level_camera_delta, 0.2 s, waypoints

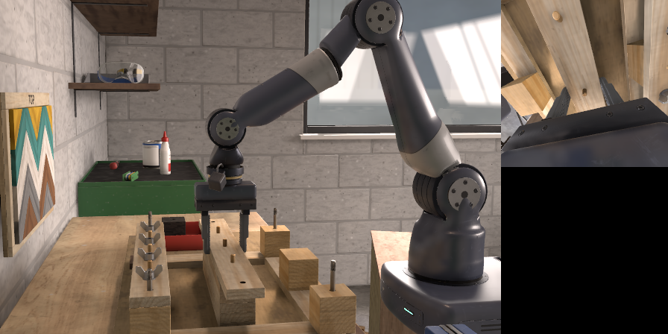R -46 283 1046, 0 100 0, -99 0 -17, 57. Base. Camera 403, 0 13 99, 100 -1 0

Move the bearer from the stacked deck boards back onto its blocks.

R499491500500500500487 B500500500
